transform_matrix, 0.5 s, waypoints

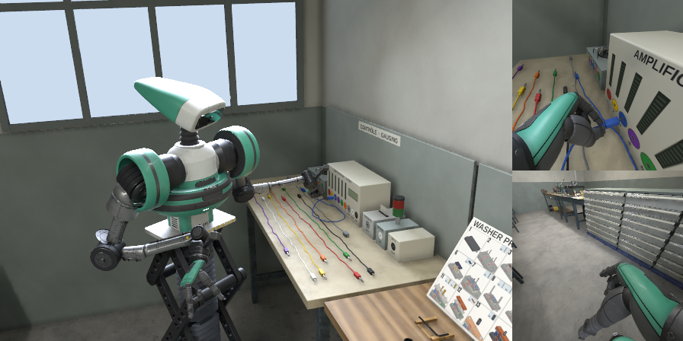R 277 -196 91, 60 0 -80, -1 -100 -1, 72, tips 15 -12 123, 15 106 124, 6 43 74, -10 40 66, -22 39 60. L -4 815 55, 32 49 -81, 84 -54 0, 0, tips 15 -38 124, 16 -54 125, 6 -44 72, -10 -40 64, -21 -39 57. Base. Camera 1170 -859 850, -67 68 -30, 72 69 -5
right matrix: 0.803 -0.008 0.596 0.277 -0.012 -1.000 0.002 -0.196 0.596 -0.009 -0.803 0.091; gripper: 0.072; thumb: 0.015 -0.012 0.123; index: 0.015 0.106 0.124; middle: 0.006 0.043 0.074; ring: -0.010 0.040 0.066; little: -0.022 0.039 0.060
left matrix: 0.436 0.843 0.316 -0.004 0.684 -0.538 0.493 0.815 0.585 0.001 -0.811 0.055; gripper: 0.000; thumb: 0.015 -0.038 0.124; index: 0.016 -0.054 0.125; middle: 0.006 -0.044 0.072; ring: -0.010 -0.040 0.064; little: -0.021 -0.039 0.057
base: 0.000 0.000 0.000

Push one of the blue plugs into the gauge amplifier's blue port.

right matrix: 0.803 -0.008 0.595 0.277 -0.012 -1.000 0.002 -0.196 0.595 -0.009 -0.803 0.091; gripper: 0.071; index: 0.016 0.106 0.124; little: -0.021 0.039 0.060
left matrix: 0.441 0.839 0.319 0.003 0.680 -0.544 0.491 0.824 0.585 0.000 -0.811 0.055; thumb: 0.019 -0.073 0.106; index: 0.023 -0.020 0.106; middle: 0.006 -0.044 0.067; ring: -0.010 -0.040 0.059; little: -0.021 -0.040 0.054
base: 0.000 0.000 0.001
